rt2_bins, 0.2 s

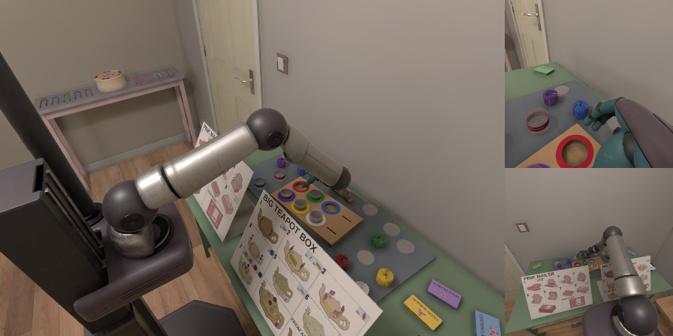R 670 107 96, -25 51 -82, 82 57 11, 59, tips 15 10 124, 24 84 126, 6 84 125, -10 40 66, -22 39 60. Base. Camera 113 -509 816, 36 70 -62, 86 -50 -7

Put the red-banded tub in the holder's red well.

0 125 140 129 122 116 152 97 128 128 128 128 128 128 128 128 128 128 128 128 128 128 128 128 128 128
